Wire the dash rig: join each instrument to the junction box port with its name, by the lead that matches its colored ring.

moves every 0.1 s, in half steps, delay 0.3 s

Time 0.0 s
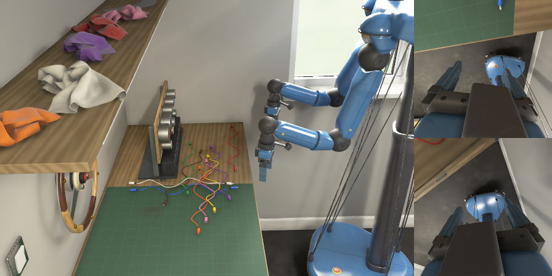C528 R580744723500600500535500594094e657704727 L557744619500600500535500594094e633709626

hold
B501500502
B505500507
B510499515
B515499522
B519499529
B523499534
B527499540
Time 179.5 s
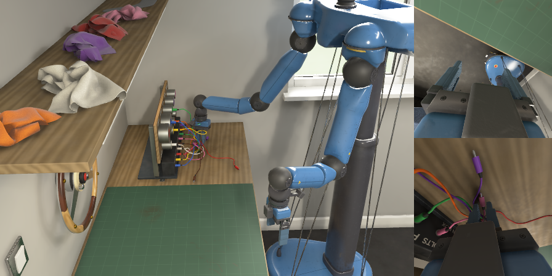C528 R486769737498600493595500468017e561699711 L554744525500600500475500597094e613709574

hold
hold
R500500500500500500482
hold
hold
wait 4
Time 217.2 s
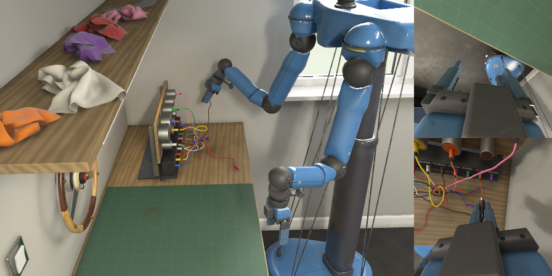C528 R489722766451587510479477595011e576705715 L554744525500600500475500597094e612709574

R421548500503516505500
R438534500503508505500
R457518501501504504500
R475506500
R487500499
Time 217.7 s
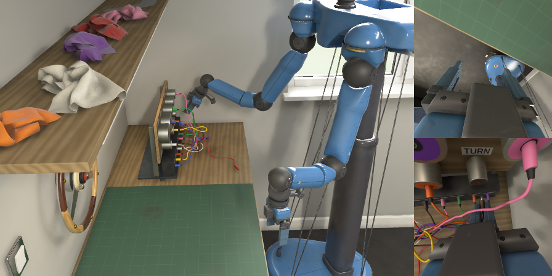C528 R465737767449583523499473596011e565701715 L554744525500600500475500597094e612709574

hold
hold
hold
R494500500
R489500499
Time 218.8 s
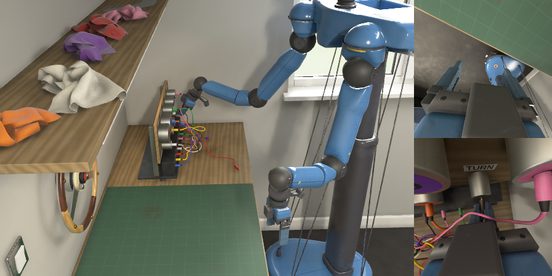C528 R458739767449583523500473596011e558697716 L554744525500600500475500597094e612709574

R479500499
R471500499
R463500501501500502500
R467500500
hold
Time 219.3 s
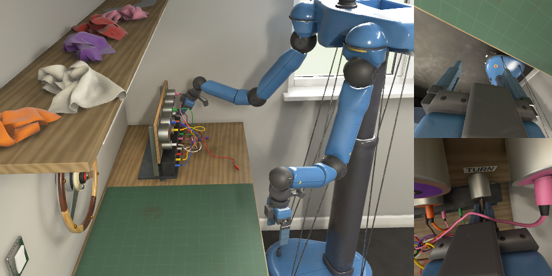C528 R457739767450583524500473596011e557696717 L555744525500600500475500597094e612709574

hold
hold
R490500501
R502500501
R506500498
hold
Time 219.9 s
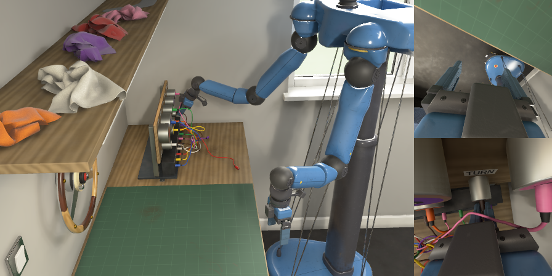C528 R456739767451584524501473596011e555694717 L555744525500600500475500597094e612709574

hold
hold
hold
R500500500500500500500
hold
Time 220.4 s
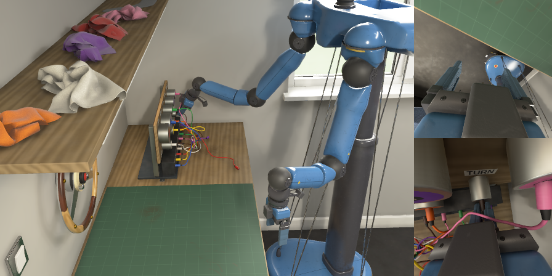C528 R456739767449583524501472596011e557696717 L554744525500600500474500597094e612709574

hold
hold
R502500501500500500516
hold
hold
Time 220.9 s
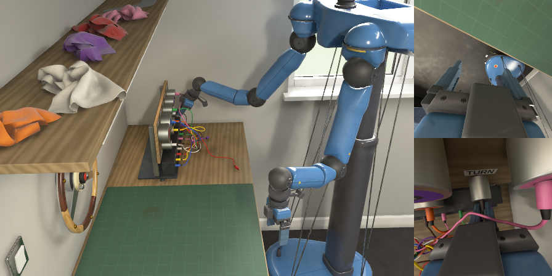C528 R456739767449582524501473596011e557696717 L554744525500600500475500597094e613709574

hold
R502498499
hold
hold
R512490499
R529476499499502498500
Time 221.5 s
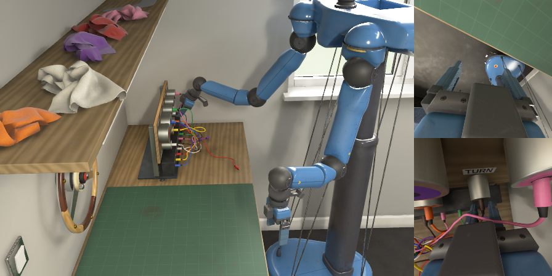C528 R457739768449582524501473596027e558696717 L554744525500600500475500597094e612709574

R551470499499516496500
R570470500496534493500
R582476499491550490500
R589482499486560487500
R591488499484566488500
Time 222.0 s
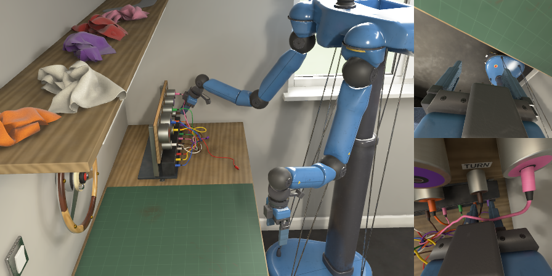C528 R463735767451583526505473596027e561699715 L554744525500600500475500597094e612709574

R591490499485568490500
R591490499483568490500
R593492498481570492500
R589502493482570494500
R581514485482568496500
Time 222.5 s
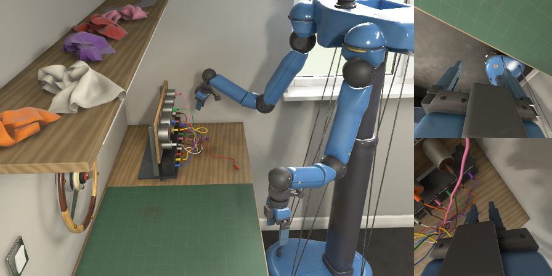C528 R487730767477591536554481582027e567703711 L554744525500600500475500597094e612709574

R543534474482568501500
R493556465482568503500
R462570467483568505500
R455574472483566507500
R459574480486566508500
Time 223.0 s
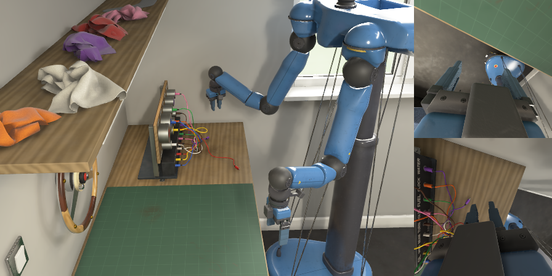C528 R508733763501597525593490535027e572704711 L554744525500600500475500597094e612709574

R465572486486564510500
R475564490490554511500
R482554494492542510500
R487540497496526507500
R491524498499514504500
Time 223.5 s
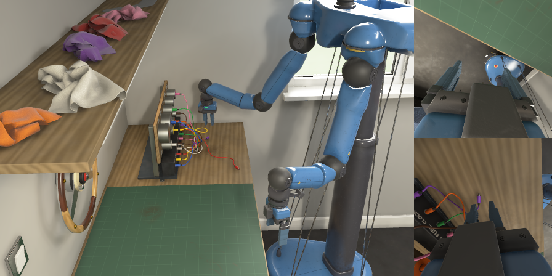C528 R498751756506599509598496479027e564700714 L554744525500600500475500597094e612709574

R496512499
R498504501
hold
hold
hold
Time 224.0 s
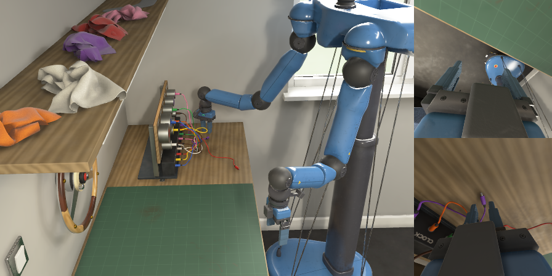C528 R494763755502600503587500451027e563699715 L554744525500600500475500597094e612709574

hold
hold
R498500499
hold
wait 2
R501506498507496496500
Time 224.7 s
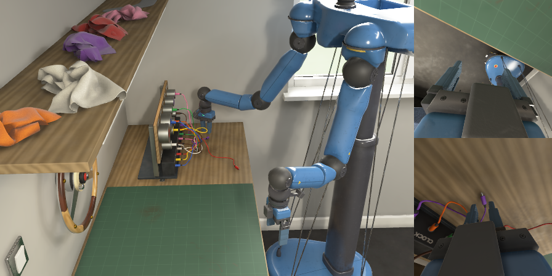C528 R493763755502600503588500452027e563699715 L554744525500600500475500597094e612709574

R501514498516492492500
R499522498518492491500
R499526498513494494500
R499530498507498496500
R500530500
R501520502
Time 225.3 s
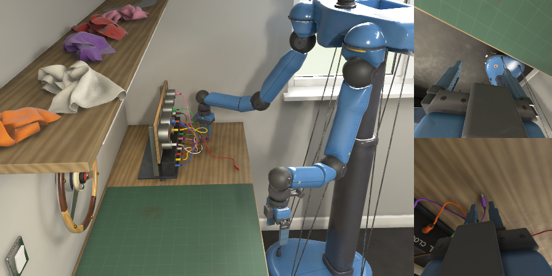C528 R493766755506599513590500456027e561699713 L554744525500600500475500597094e612709574

R502510499
R502504499
hold
hold
hold
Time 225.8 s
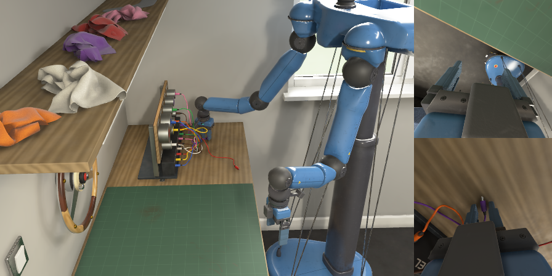C528 R493772755508598516590500457027e560699713 L554744525500600500475500597094e612709574

R500500500500500500473
hold
hold
R500498500
hold
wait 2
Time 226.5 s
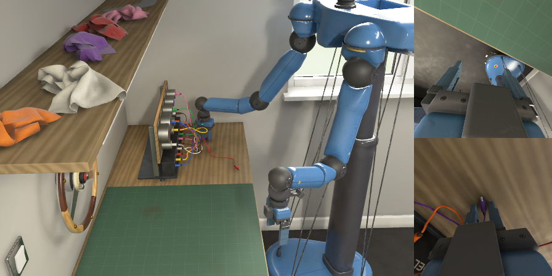C528 R493773754508598516590500457021e560699713 L554744525500600500475500597094e612709574

hold
R500480500500498500500
R500460500500494500500
R502442499502478499500
R502428499502460499500
R502418499504448499500
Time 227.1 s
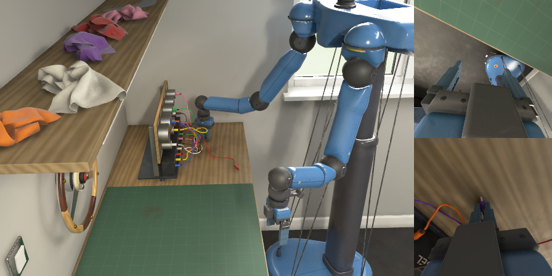C528 R493769755507598516591500458011e561699712 L554744525500600500475500597094e612709574

R504410499504438499500
R506410498504434499500
R506410498504436499500
R506410498506436500500
R506410498507434502500
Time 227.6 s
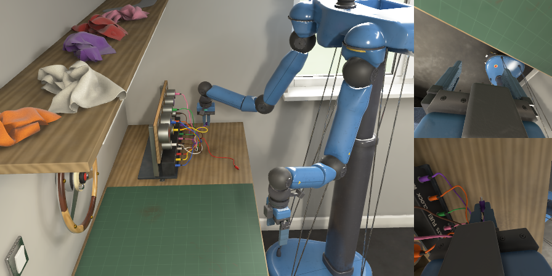C528 R494748754499598521600501502011e566702710 L554744525500600500475500597094e612709574

R499412496507436504500
R488414495508436506500
R467422494508436506500
R447434493505434505500
R428452492502434501500
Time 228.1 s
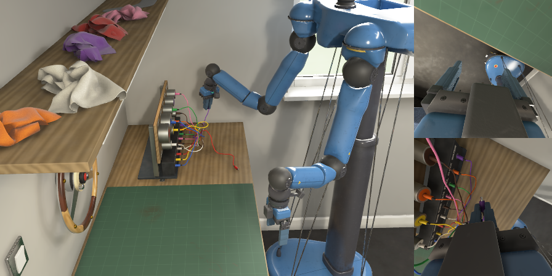C528 R494723753482596522580501560011e569704709 L554744525500600500475500597094e612709574

R417470493502436499500
R416488493502436499500
R418504497499440498500
R430516500498458499500
R442520501499476502500
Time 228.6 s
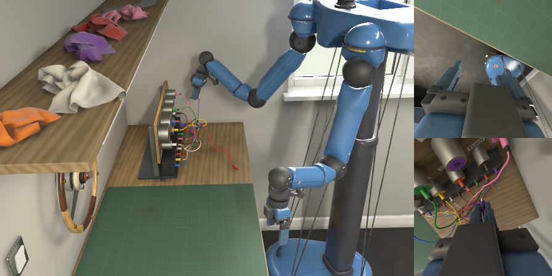C528 R477709751470595509529500596011e557696715 L554744525500600500475500597094e612709574

R461514500501488502500
R475504500
hold
R498498501
hold
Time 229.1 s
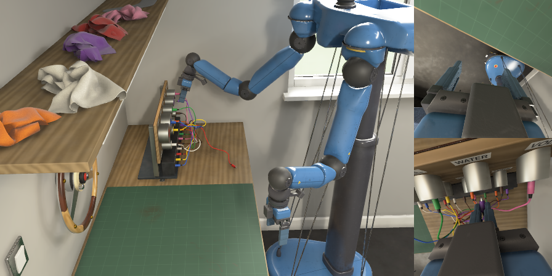C528 R461713751469595500500500600011e547687719 L554744525500600500475500597094e612709574

hold
hold
hold
hold
hold
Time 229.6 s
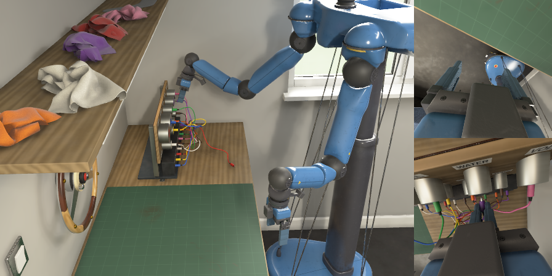C528 R460713751469595500500500600011e546687720 L554744525500600500475500597094e612709574

hold
R496500499
R489500499
R485500500
R486500502
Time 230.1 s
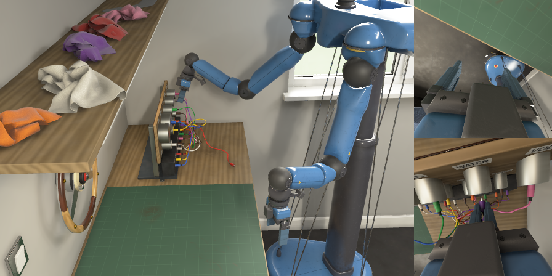C528 R460713751469595500500500600011e546687720 L554744525500600500475500597094e612709574

R490498501
hold
hold
hold
hold
